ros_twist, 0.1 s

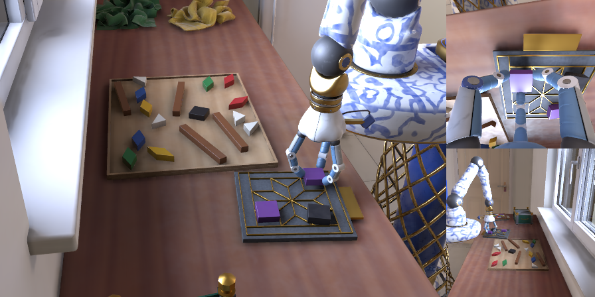R 277 217 48, -1 1 -100, 60 80 0, 45, tips 0 -30 146, 27 16 146, -26 15 146. Base. Camera 640 1050 667, -17 -82 -54, -98 18 3

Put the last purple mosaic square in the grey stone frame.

twist: {linear: {x: 0.001, y: 0.001, z: -0.035}, angular: {x: 0.00, y: 0.00, z: 0.00}}
gripper: {position: 0.030}
thumb: {thumb_x: 0.000, thumb_y: 0.000, thumb_z: 0.000}
index: {index_x: 0.000, index_y: 0.000, index_z: 0.000}
middle: {middle_x: 0.000, middle_y: 0.000, middle_z: 0.000}
cmd_vel: {linear: {x: 0.000, y: 0.000}, angular: {z: 0.00}}
